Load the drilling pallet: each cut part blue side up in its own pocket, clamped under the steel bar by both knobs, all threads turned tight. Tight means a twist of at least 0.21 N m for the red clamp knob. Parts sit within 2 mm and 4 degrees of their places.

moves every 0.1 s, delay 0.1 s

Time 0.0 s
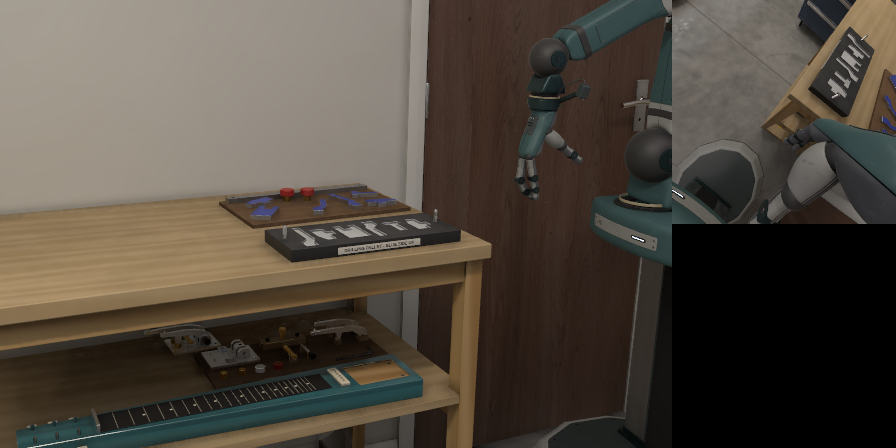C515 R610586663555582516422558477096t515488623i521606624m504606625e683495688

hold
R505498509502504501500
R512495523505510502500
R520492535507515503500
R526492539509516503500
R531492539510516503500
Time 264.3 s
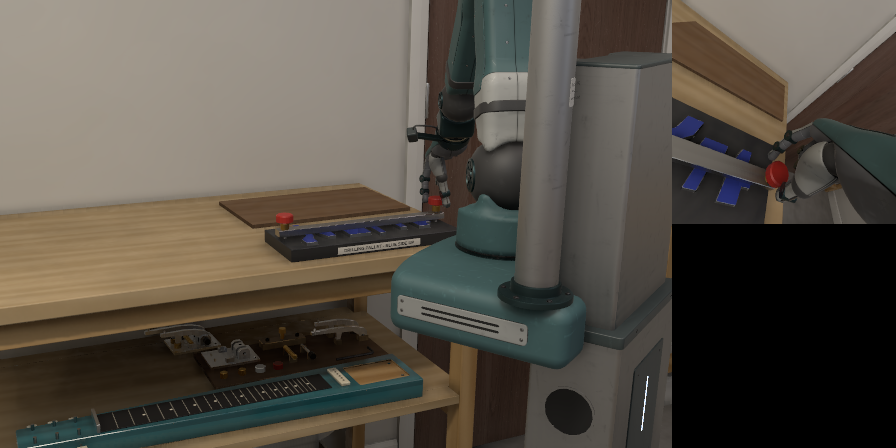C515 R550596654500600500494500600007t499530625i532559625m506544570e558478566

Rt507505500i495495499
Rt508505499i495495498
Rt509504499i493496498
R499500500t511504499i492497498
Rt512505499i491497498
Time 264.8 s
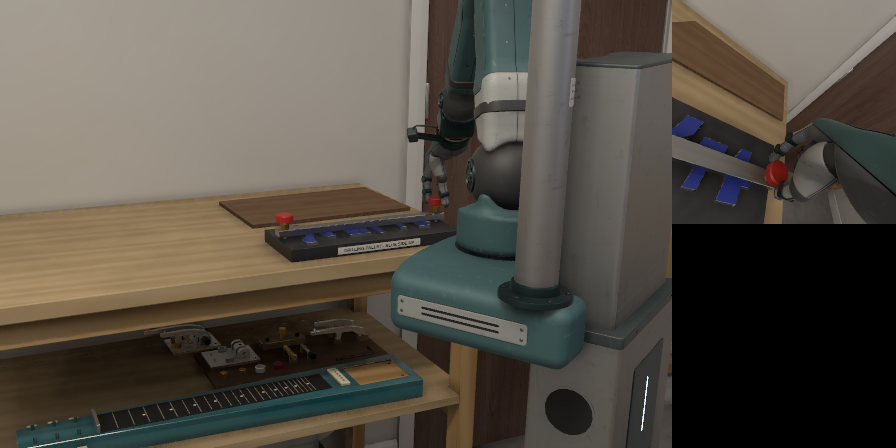C515 R550596655500600500494500600010t503527624i528561626m506544570e558478566

R500500500t513506499i492496498
Rt513507498i493494497
Rt512509498i495493498
Rt508501500i496500500
Rt505499500i498503500
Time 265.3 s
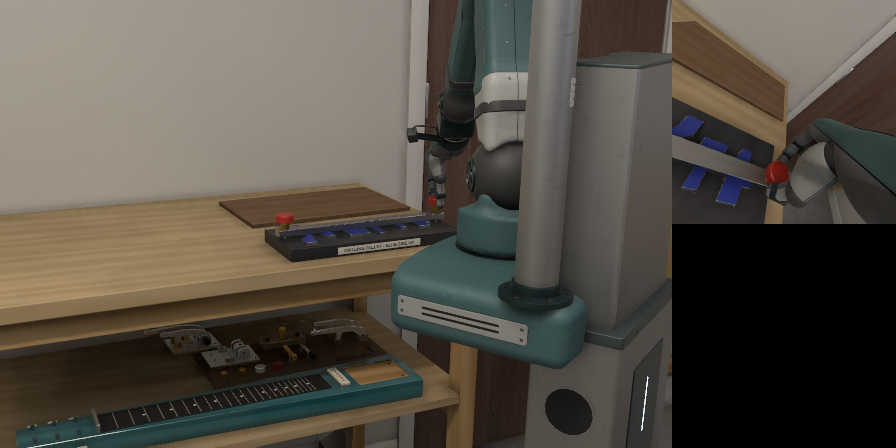C515 R549596655500600500494500600016t514523625i516565625m506544570e558478566

Rt504497500i499504500
Rt500497499i502504499
Rt492499500i509501500
Rt483504500i515497500
R501500500t482508500i517493500
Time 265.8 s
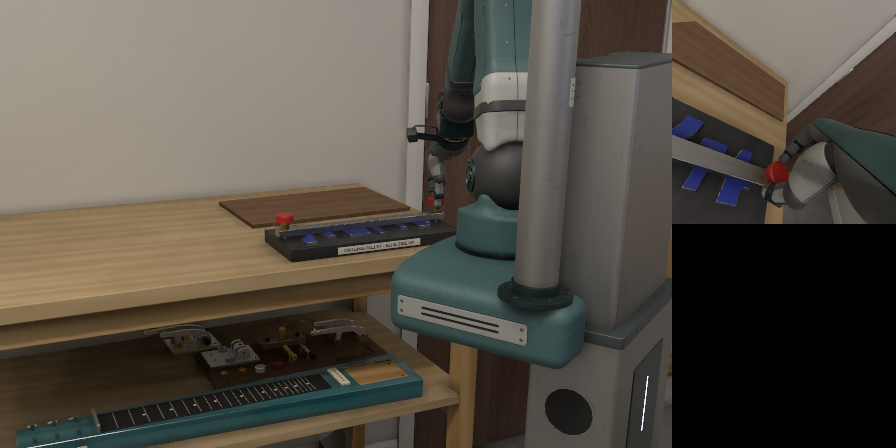C515 R549596655500600500494500600022t513520625i520569625m506544570e558478566

Rt488509500i510492500
Rt497509499i502491499
Rt504510499i496490498
Rt507509499i495491498
Rt508506500i496494499
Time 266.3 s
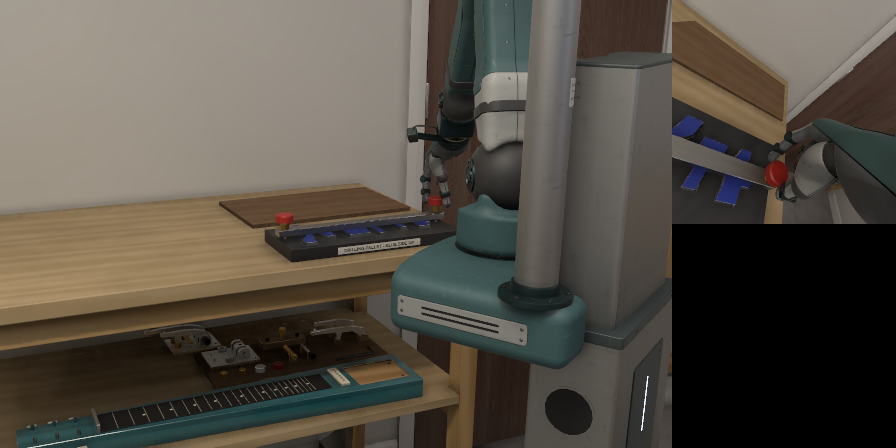C515 R550596654500600500494500600006t500530624i531558625m506544570e558478566

Rt508505500i495495499
Rt509504499i494496498
R499500500t511504499i493497498
Rt512504499i492497498
Rt513505499i491496498
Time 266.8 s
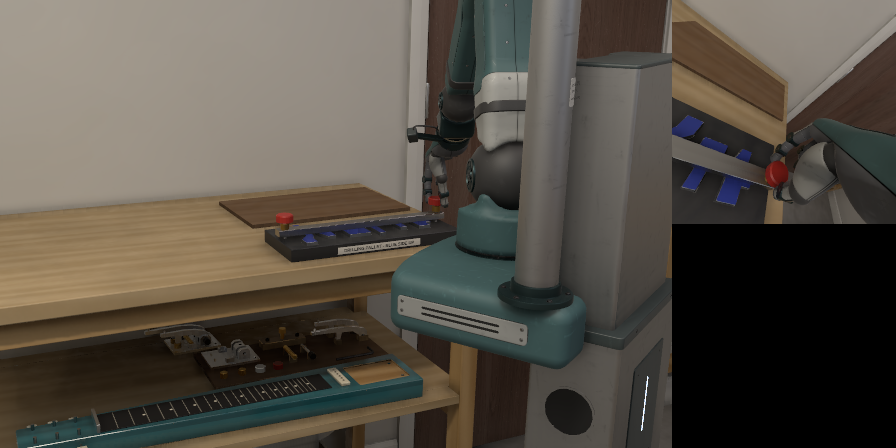C515 R549596655500600500494500600012t504526624i525562625m506544570e558478566

Rt514507499i492495498
Rt513508498i494494498
hold
Rt507500500i498502500
Rt505497500i498504500
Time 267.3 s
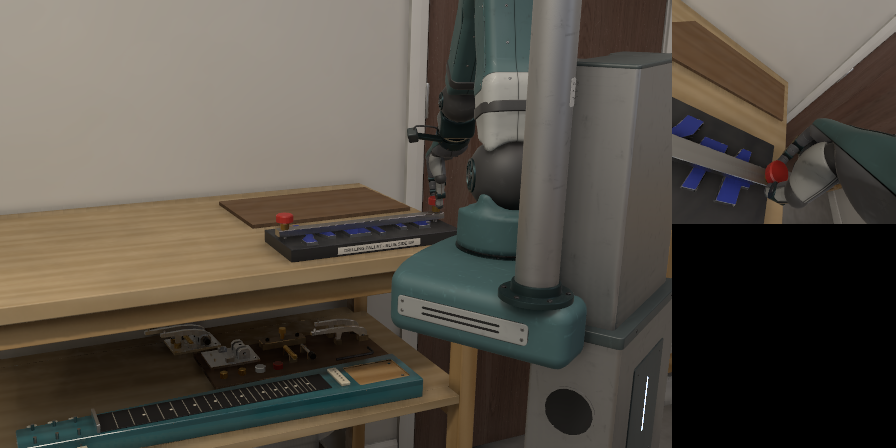C515 R550596655500600500494500600017t514523625i515565625m506544570e558478566

Rt503497500i499504500
Rt495498500i505503500
Rt486502500i513499500
R501500500t482506500i518494500
Rt485509500i513492500
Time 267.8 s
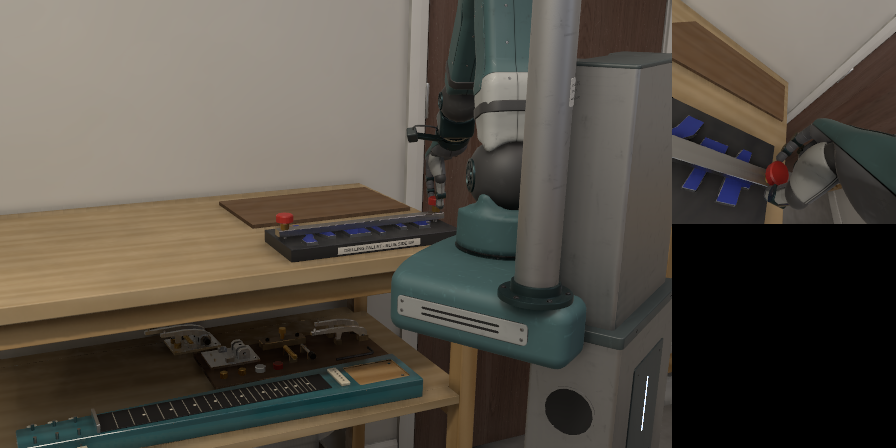C515 R549596655500600500494500600019t506522625i527568626m506544570e558478566

Rt494509499i506491499
Rt502510499i498491498
Rt507510499i495491498
Rt507506500
Rt507505500i495495499
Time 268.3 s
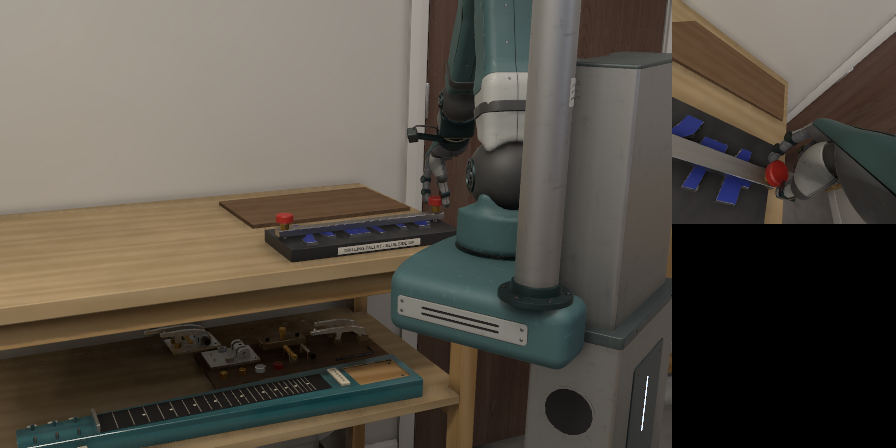C515 R550596654500600500494500600005t500531624i531558625m506544570e558478566

Rt509504500i495496499
Rt510503499i493497498
Rt512504499i493497498
Rt513505499i492496498
R500500500t513506499i492495498
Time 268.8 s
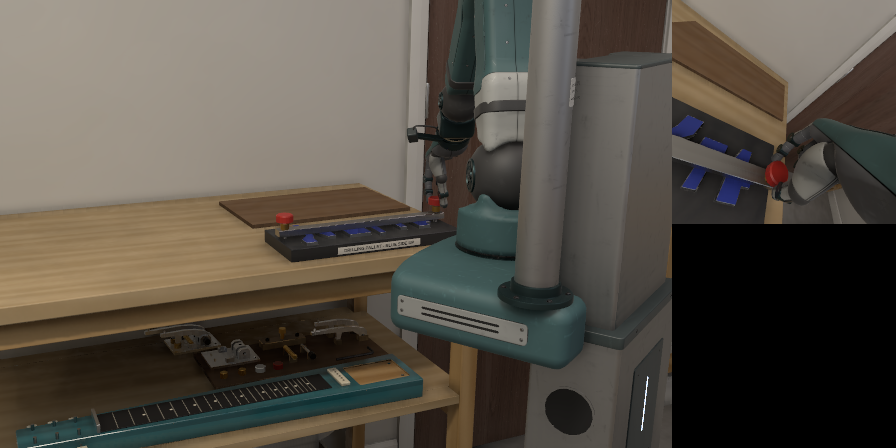C515 R550596655500600500494500600013t506525625i524563626m506544570e558478566

Rt512507498i492494498
Rt511509498
Rt507501500i497501500
Rt505498500i499504500
Rt503497500i499505500
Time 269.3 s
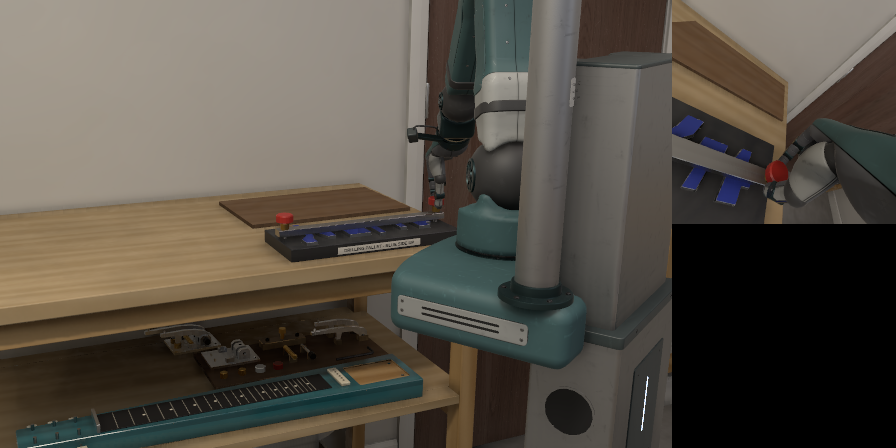C515 R549596654500600500494500600018t517522625i515566626m506544570e558478566

Rt498497499i503504499
Rt489500500i510501500
R500500500t482505500i516496500
Rt482508500i516492500
Rt490509500i509491500
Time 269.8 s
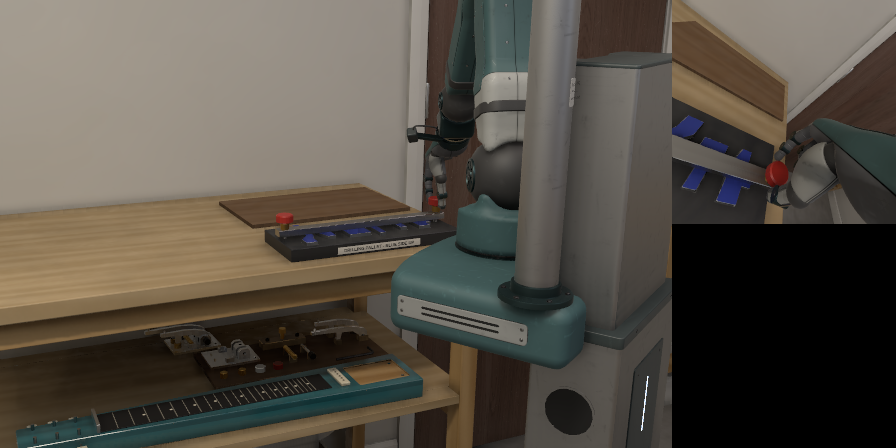C515 R549596655500600500494500600017t502523625i530566626m506544570e558478566

Rt499509499i501491499
Rt505510499i495490498
Rt507509499i494491498
Rt508506500i496495499
Rt508505500i495496499
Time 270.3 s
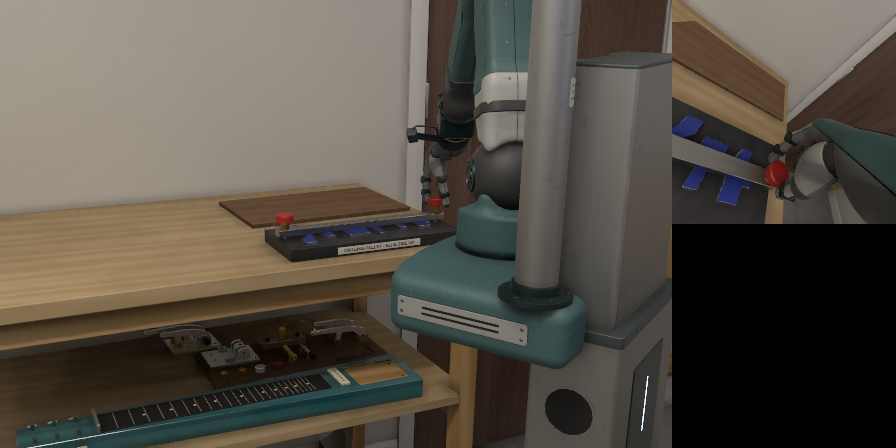C515 R549596654500600500494500600006t500530625i530558625m506544570e558478566

Rt510504499i495497498
Rt511504499i493497498
Rt512504499i492497498
Rt513505499i492496498
Rt513507498i492495498
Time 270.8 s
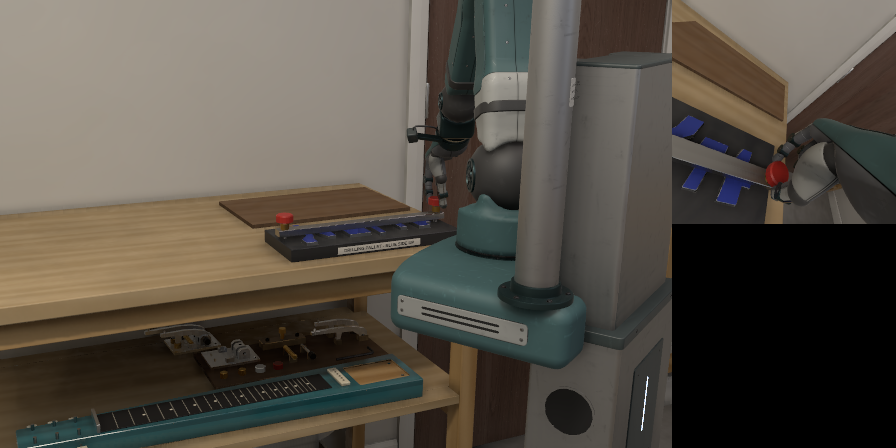C515 R549596655500600500494500600014t508525625i522563626m506544570e558478566

Rt511508498i494494498
Rt510509498
Rt505499500i498503500
Rt504497500i499505500
Rt500497500i500505500
